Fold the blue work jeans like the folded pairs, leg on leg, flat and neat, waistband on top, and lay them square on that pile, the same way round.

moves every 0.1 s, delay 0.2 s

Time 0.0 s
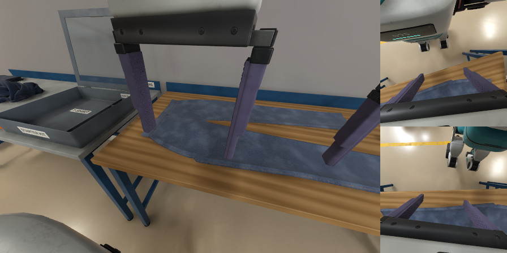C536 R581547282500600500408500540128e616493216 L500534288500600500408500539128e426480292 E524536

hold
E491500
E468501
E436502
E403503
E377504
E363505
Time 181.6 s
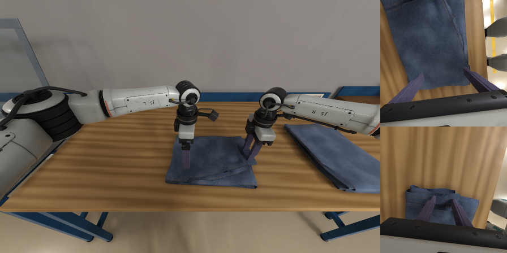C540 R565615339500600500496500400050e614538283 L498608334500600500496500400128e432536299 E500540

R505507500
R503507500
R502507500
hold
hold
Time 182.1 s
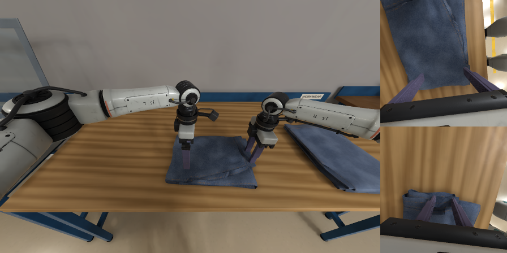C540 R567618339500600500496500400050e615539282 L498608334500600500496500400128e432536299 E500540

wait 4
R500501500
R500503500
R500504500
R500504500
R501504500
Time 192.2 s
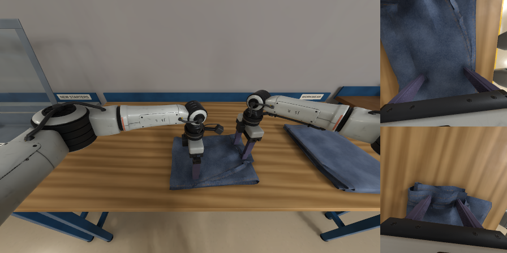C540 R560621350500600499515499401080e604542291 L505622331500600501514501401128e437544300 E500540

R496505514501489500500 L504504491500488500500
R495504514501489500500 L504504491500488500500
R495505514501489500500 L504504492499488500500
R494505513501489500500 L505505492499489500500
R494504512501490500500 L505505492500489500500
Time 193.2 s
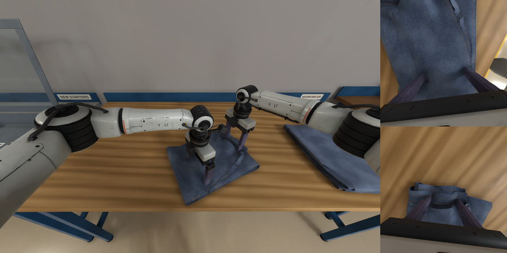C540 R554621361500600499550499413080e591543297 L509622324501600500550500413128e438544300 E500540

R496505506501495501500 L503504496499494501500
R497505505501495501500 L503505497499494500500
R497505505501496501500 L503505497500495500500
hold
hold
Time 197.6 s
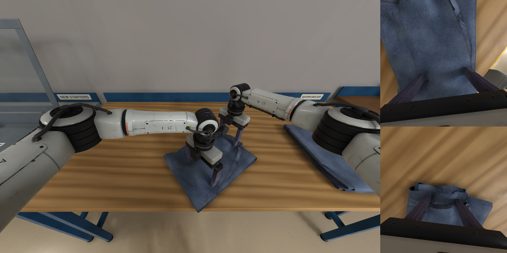C540 R548621366501600499566499425080e582544300 L512622321501600500566500425128e440544300 E500540

R491506503501493501500 L503504493500492500500
R490506503500493501500 L502504492499492500500
R489506502500492501500 L503505491499492500500
R487506501501492501500 L503505490499491500500
R486506501501491501500 L503504489499491501500
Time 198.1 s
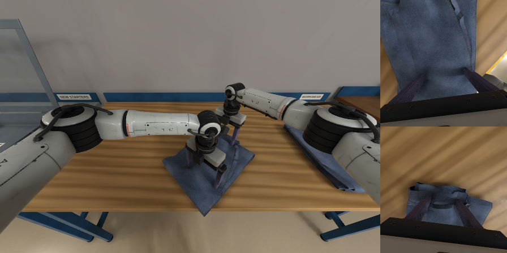C540 R544621367501600499575498434080e577544301 L514622318501600501574500433128e441544300 E500540

R484506500501491502500 L502504489499490501500
R483506498500491502500 L502505488499490500500
R481505497500490501500 L502505487499490500500
R480506496500489501500 L502504486499489501500
R479505495500489502500 L502504485499489501500
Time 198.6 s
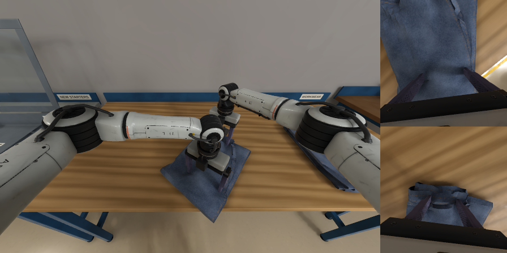C540 R537621367501600500585499447080e573544302 L515622313501600501584500446128e441545300 E500540

R478505493500489502500 L502504485499489500500
R478505492500489502500 L502504485499488500500
R477505492500488502500 L502504485499488501500
R477505491500488502500 L502504485499488501500
R477505490500489501500 L501504485499488500500
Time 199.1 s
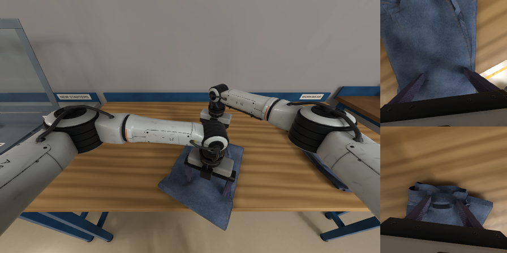C540 R527621363501600500594499465080e569544302 L517622306501600501594500465128e442545300 E500540

R477505489500489501500 L501504486499489500500
R477505489500489502500 L502504487498489501500
R478505489500489502500 L502504488498489501500
R479505489499489502500 L502504488499489500500
R480505489499489501500 L503504489499490500500
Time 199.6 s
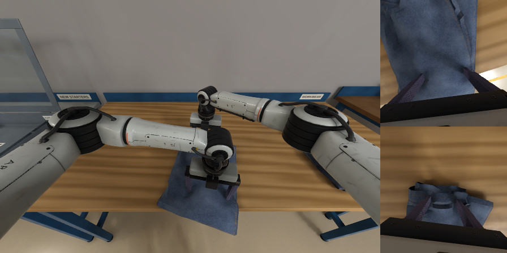C540 R516621358501600501599499485080e565544302 L518622300500600501599500485128e443545300 E500540

R481505490500490501500 L503504491499490500500
R485505491500493502500 L501504492499493500500
R489505492499496502500 L500504492499496500500
R492505493499498502500 L498504492
R493505493 L497504492
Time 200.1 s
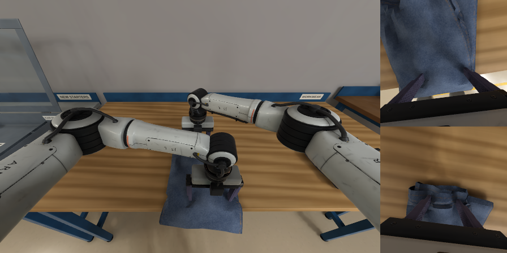C540 R508621353502600501600498501080e562544302 L519622296500600501600500501128e444546300 E500540

R495505494 L497505494
R496505495 L497505494
R497505496
R497505496 L497505495
hold
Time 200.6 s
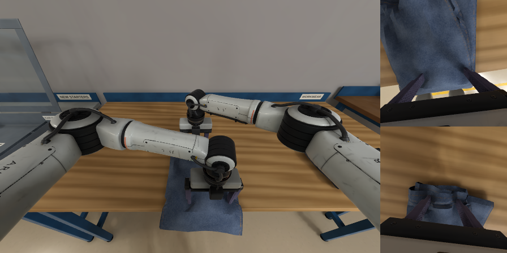C540 R506621351501600501600499502080e562544302 L518622294501600501600499502128e443546300 E500540

R498506497 L498504496
hold
R498505497 L498504497
L498504497
hold
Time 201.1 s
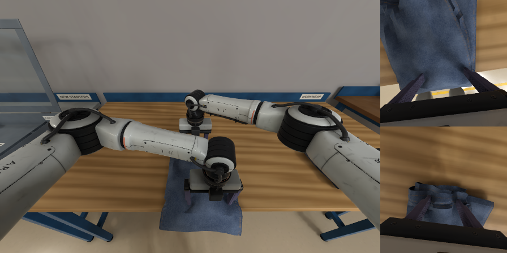C540 R506621350501600501600499502080e563544302 L518622293501600501600499502128e443546300 E500540

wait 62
R498501498 L498500498
R498497498 L498495498
R499492499 L499491498
R499488499 L500488499
R499483500 L500484500
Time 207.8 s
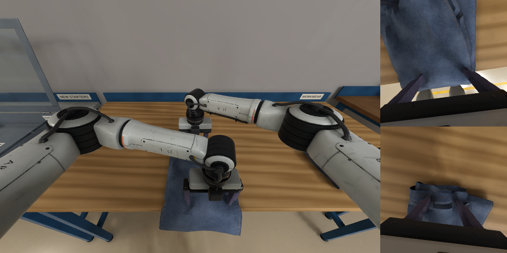C540 R506620349501600500600499502080e563543302 L517620292500600501600500502128e443545300 E500540

R500480500 L500481501
R503479499501499500500 L498479503501501500500
R507478498503497501500 L494478505503503500500
R516478494504495501500 L487478508504504500500
R527479491505495501500 L478478511505505500500
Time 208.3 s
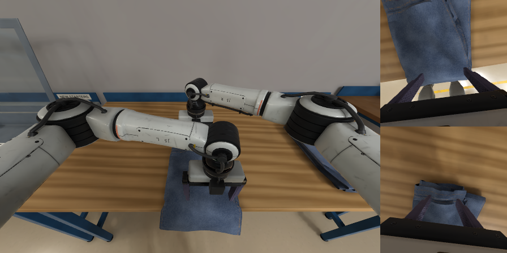C540 R506610349500600502600500504080e565539302 L517610293500600502600500500128e442541300 E500540

R537481487505495501500 L470480514505505500500
R544483485504495501500 L465482516504505500500
R546486483503495500500 L462485516504505501500
R545488483503496500500 L463487516504504501500
R540492485503497500500 L468490514503503500500
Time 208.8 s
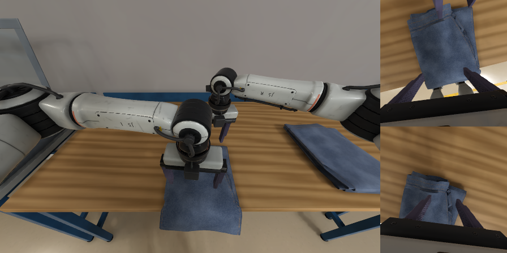C540 R525599343497599511599501513080e588532298 L502599300501599511600499491128e428533298 E500540

R535494488502497500510 L472493512502502500494
R528496490501498500500 L477495510502502501500
R522497492500498500500 L482496508
R513499495500499500500 L490498504501501500500
hold
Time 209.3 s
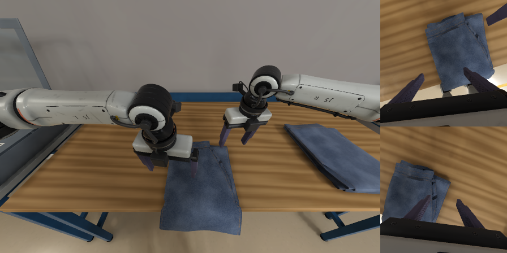C540 R544595336496599516598501519090e610531286 L486595306502599516599501486128e410531293 E500540

L500501500500500500494
hold
L500500500500500500494
L500500500
L500500500500500500494
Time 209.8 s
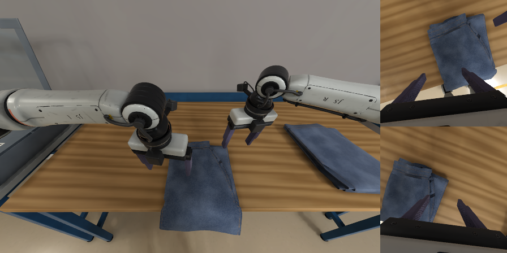C540 R546595335495599516598501519090e612531284 L484594307502599516599500485110e408531291 E500540

hold
L500500500500500500494
hold
L500500500500500500494
hold
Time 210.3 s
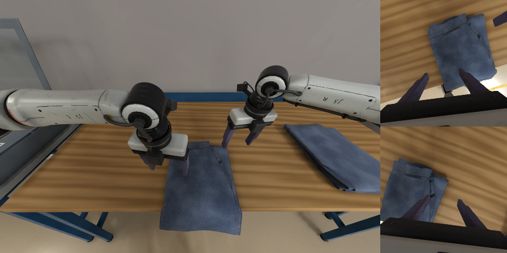C540 R546595335495599516598501519090e612531284 L484594307502599516599500485098e408531291 E500540

B499500500
B493500500
B480500500
B466500500
L500499498500500500497 B454500500
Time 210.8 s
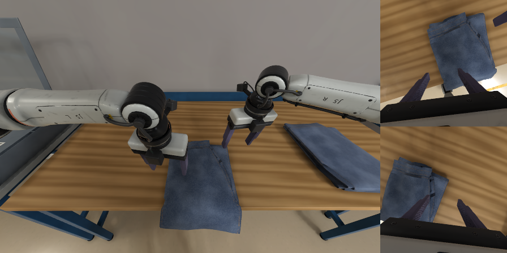C540 R546595335495599516598501519090e612531285 L484594306502599516599500485092e408531292 E500540

B446500500
B441500500
L500500499501500500497 B441500500
B444500499
B450500499
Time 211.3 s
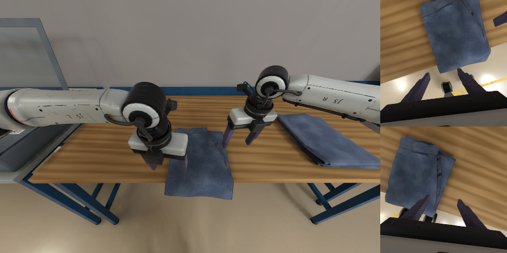C540 R546595335495599516598501519090e612531288 L484594307502599516599500485089e408531295 E500540

B460500500
L500500501 B472500500
R500501502 B486500500
hold
hold
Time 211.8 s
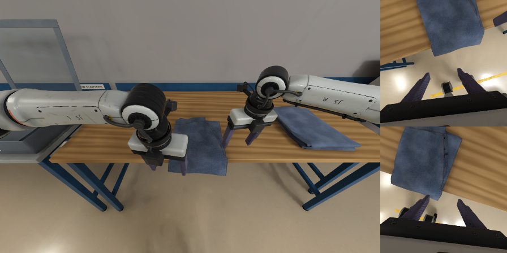C540 R546595336495599516598501519090e612531286 L484594307502599517599500485089e408531293 E500540

hold
hold
hold
hold
hold
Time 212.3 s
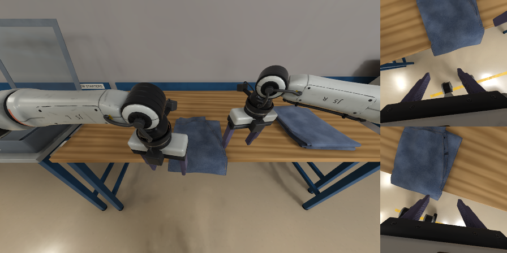C540 R546595336495599516598501519090e612531284 L484594307502599516599500485089e408531291 E500540

Re501507500
Re500520502
Re499525503
Re497526502
Re496528502
Re493527503
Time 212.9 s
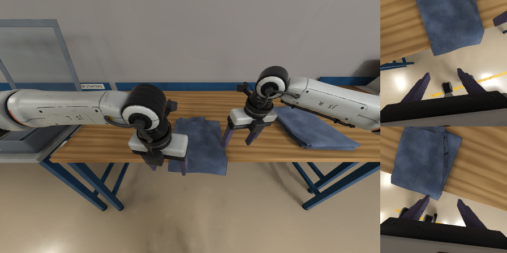C540 R546595336495599516598501519090e612538285 L484594307502599516599500485089e408531291 E500540

Re492528502
Re490529502
Re488528502
Re488527501
Re485527501
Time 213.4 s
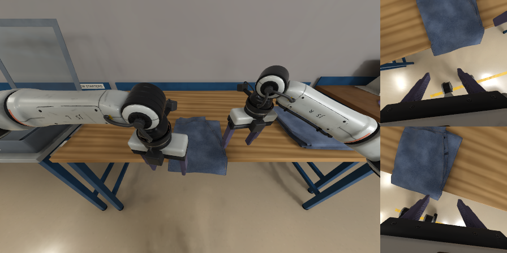C540 R546595336495599516598502519090e608553286 L484594307502599516599500485089e408531291 E500540

Re483526501
R501500498501501501500 L500500500501499499500
R502500496501502503500 L500500501501498497500
R502500496502502504500e511500493 L500500501501498496500
R502501495502502504500e514498491 L499501501502498495500
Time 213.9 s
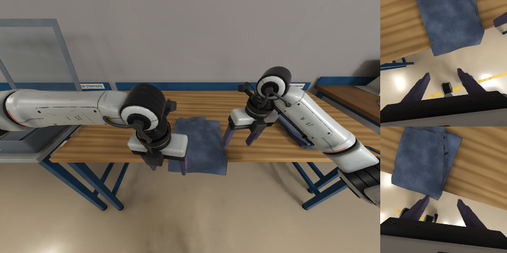C540 R546595335494598517598503518090e602567286 L484595307503598517599499486089e408531291 E500540

R503501494502503505500 L500501501502497495500
R503501494501503506500 L500500501502497494500
R503501494502503506500 L500501502502497494500
R502501493502504507500 L499502502503496493500
R504502491503504508500 L500502502503496492500
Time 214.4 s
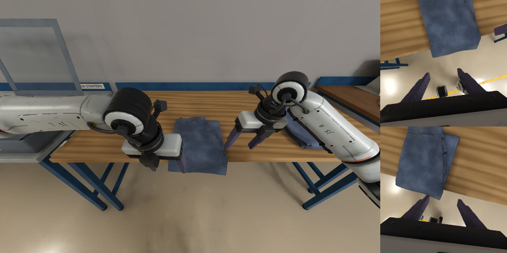C540 R548595332485597520598512514090e609567280 L484595307512597521599490491089e402533288 E500540

R504502491503504508500 L501502502503496491500
R504503491503505509500 L501503502503495491500
R504504490504506511500 L500504503504494490500
R504505490504506512500 L501505503504494488500
R504505490504506512500 L502505503505493487500
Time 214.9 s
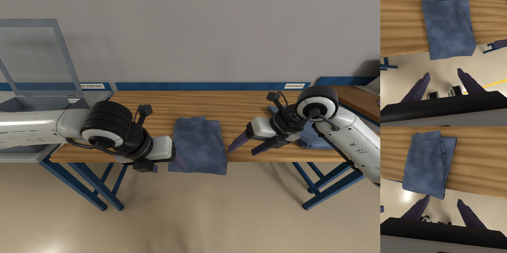C540 R550596327472592528596527506090e618571269 L484596309525592529597474498089e394538283 E500540

R503506490504507513500 L502506504505493487500
R503507489505508514500 L502507503505493487500
R503508490505508514500 L501508503505492486500
R502508492505507514500 L501508503506492485500
R500508493505507514500 L502508504506492486500
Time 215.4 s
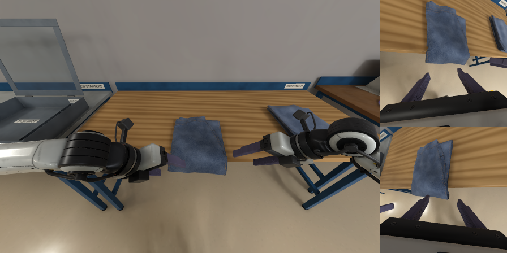C540 R552600322455580540586550497090e631571246 L485599310542581542587451507089e384546272 E500540

R499507493505507513500e506491463 L502508503505493487500
R499507495505507512500e497509466 L502507503505494487500
R499507496504506510500 L501506502504495490500
R500507497502504508500 L500505502503495492500
R500506498502504507500 L502504502503496492500e498516486
